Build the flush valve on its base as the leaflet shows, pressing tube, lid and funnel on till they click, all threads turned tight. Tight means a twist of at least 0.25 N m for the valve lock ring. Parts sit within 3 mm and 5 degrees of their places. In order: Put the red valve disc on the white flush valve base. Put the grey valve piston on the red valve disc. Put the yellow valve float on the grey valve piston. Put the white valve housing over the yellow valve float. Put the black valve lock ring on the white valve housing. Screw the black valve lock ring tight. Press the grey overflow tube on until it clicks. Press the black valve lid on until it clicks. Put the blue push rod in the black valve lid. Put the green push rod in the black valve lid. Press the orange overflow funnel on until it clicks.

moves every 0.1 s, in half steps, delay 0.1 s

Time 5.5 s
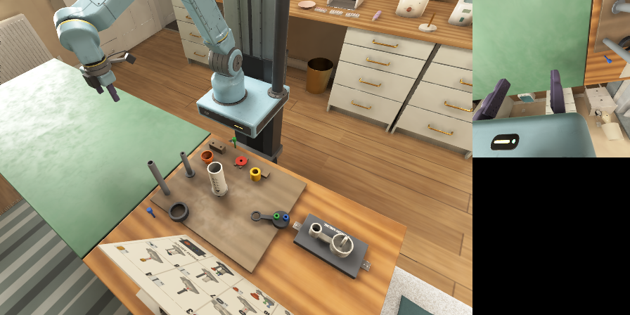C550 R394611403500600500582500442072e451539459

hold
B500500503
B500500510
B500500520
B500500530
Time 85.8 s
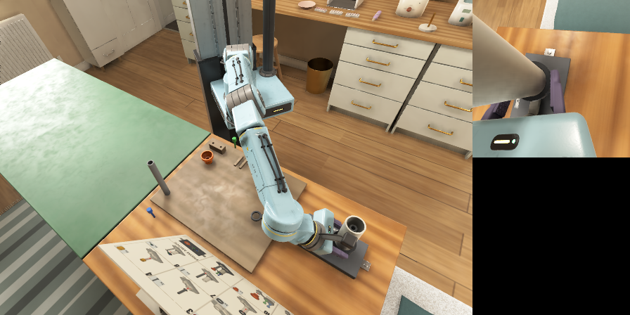C550 R550663300577560477472500404059e493613389

R494502501500532498500
R490502502500542500500
R489502505500548502500
R489502505502550501500
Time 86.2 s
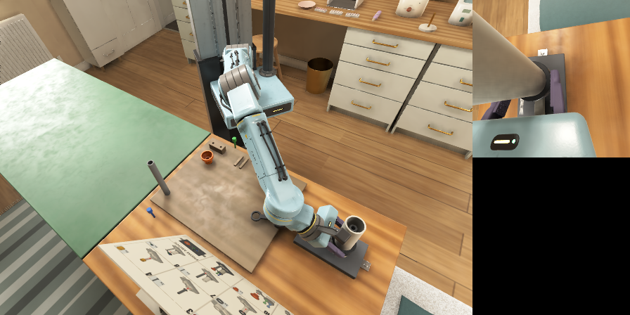C550 R548662300571559460451500413059e490600392

R489502507502552500500
R490502509502550500500
R492504508502544501500
R494504510502542500500e475502498
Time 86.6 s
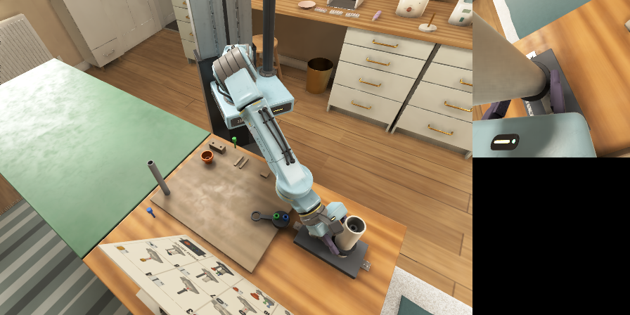C550 R546663302547559435419500442059e487590396

R494504510502548500500e505494503
R493502514500558500500e546480509
R496504516500564500500e571480513
R496504517502566500500
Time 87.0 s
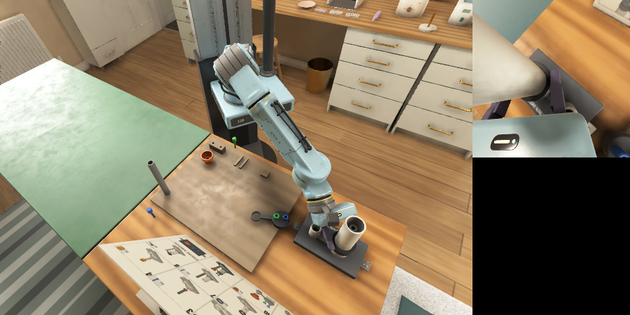C550 R544663304517559421402500478059e489588397

R498504517501566498500
R500504516500568498500
R502504516500568498500
R504504516500568498500e578546499
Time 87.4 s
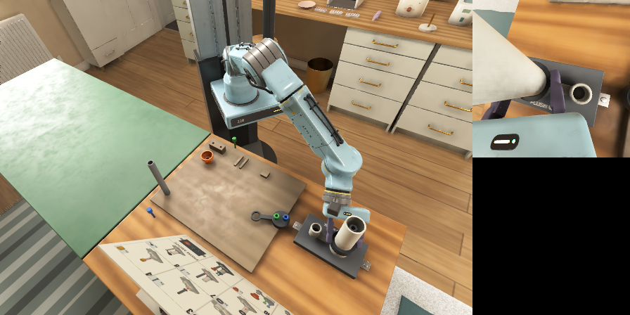C550 R543662308476559423404500529059e507588400

R506504515500566498500
R507504513501560498500
R509504510500554498500
R506504507500538498500
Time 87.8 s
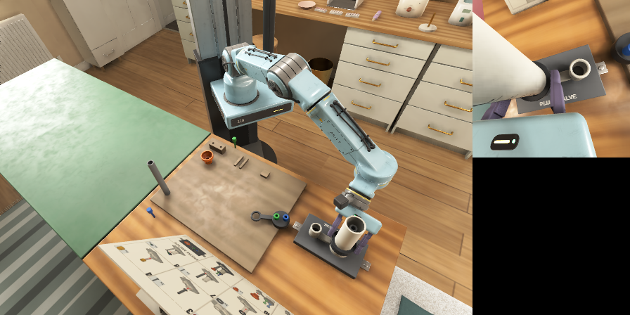C550 R545662312443559443429500570059e524599400

R505504505500524498500
hold
hold
R502504500500500500513
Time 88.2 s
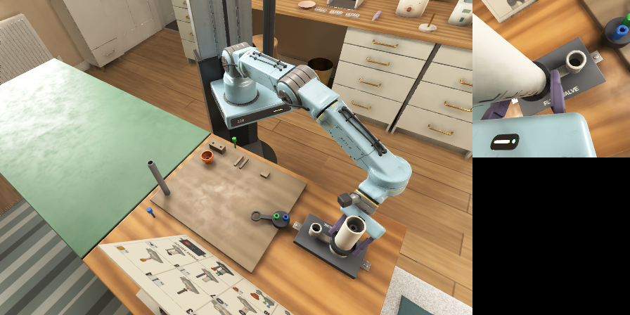C550 R545662312435559452440500580059e532609400

hold
hold
hold
hold
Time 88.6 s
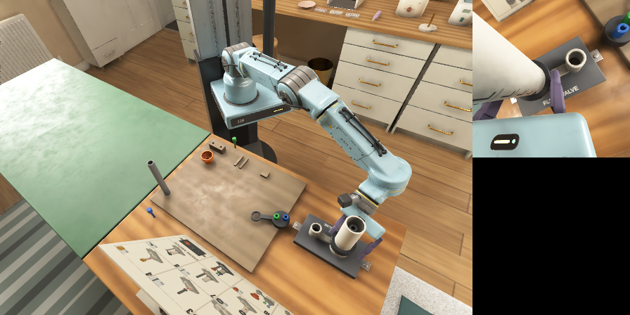C550 R545663313435559452440499580072e532609400

R496498499500492498500
R492498500500482500500
R488498495498468500500
R489500490498452500500e434432498
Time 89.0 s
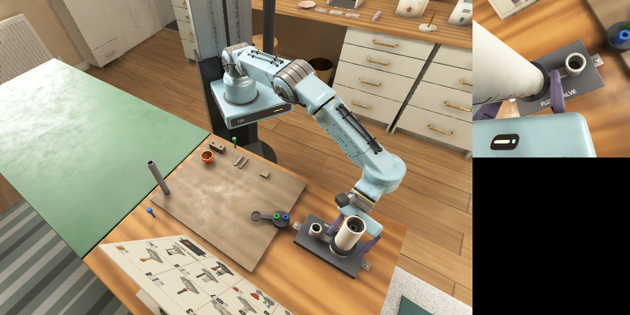C550 R544663313440559446433499574072e529604400

R488498484500438500500e417432496
R490498478500426498500e406438497
R496500474500418498500e402452496
R498500476500416500500e400470494
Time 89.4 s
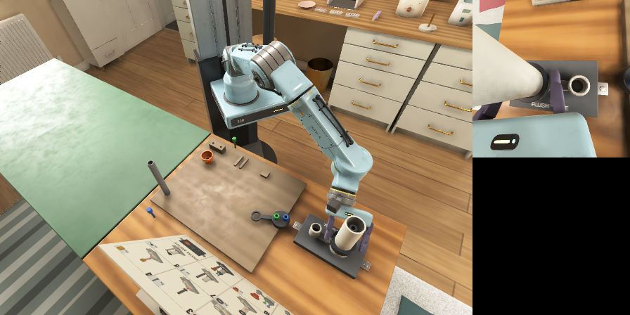C550 R542663309474559424405500533072e512590400

R502500477500418500500e399490490
R506500476502418500500e400510486
R507500478502426500500e416524484
R506500482500440498500e450520490
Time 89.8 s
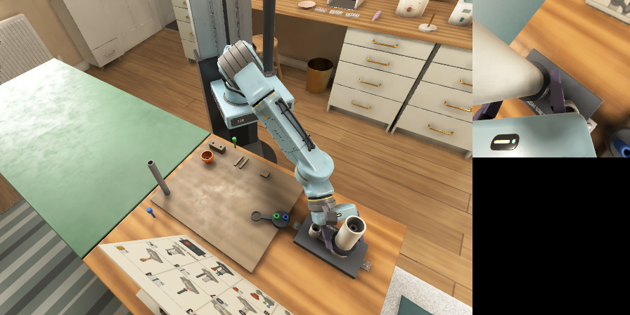C550 R543663304522560423404499472072e491587398

R509500485500448498500
R509500487500452498500
R511498487498452499500
R511498487498450500500
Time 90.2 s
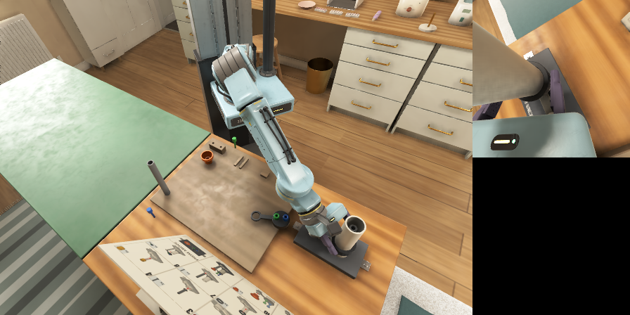C550 R545663301550559437422500437072e487590396

R512500491500450500500
R513500495500450500500
R514502497500452500500
R516502500500454500500
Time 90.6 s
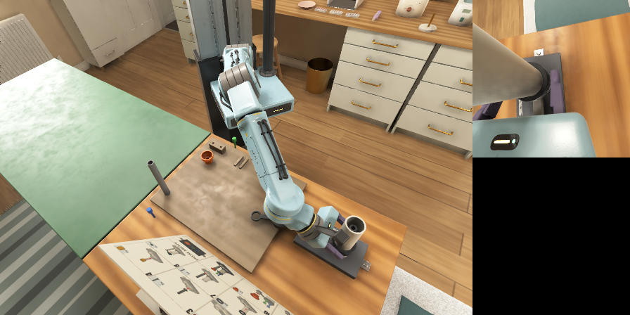C550 R548663299570559460451500413072e490599393

R513502503500464500500
R507500504500478500479
R503498503500490500500
hold
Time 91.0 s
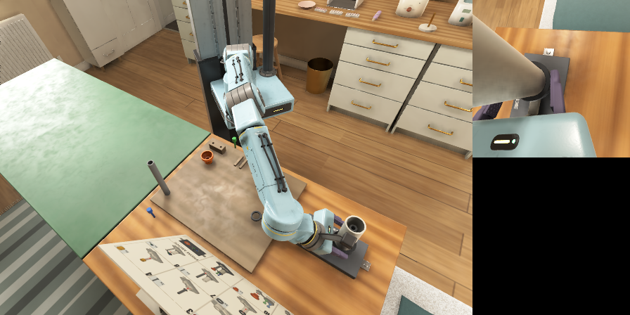C550 R550663300577560477472500404067e493612389

hold
hold
hold
R500502498500502498500
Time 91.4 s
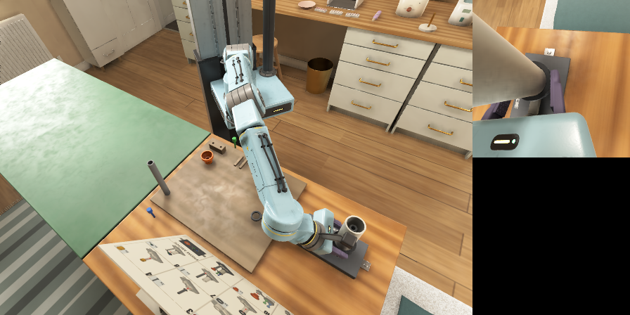C550 R550663300577560478472500404059e493612389

R498502500500512498490
R496502501500524500500
R492502502500536500500
R490502502502546500500
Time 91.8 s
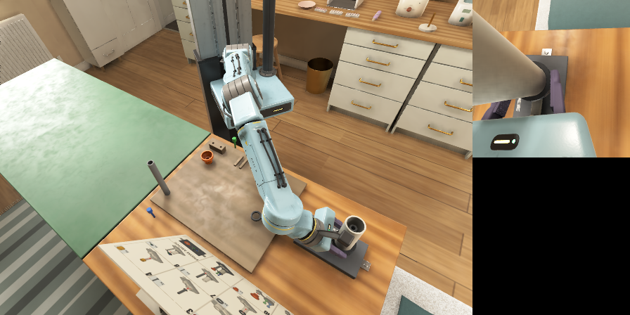C550 R549663300574559468460500408059e491607390

R489502505502550500500
R489502507502552500500
R487502507502552500500
R490504509504546499500
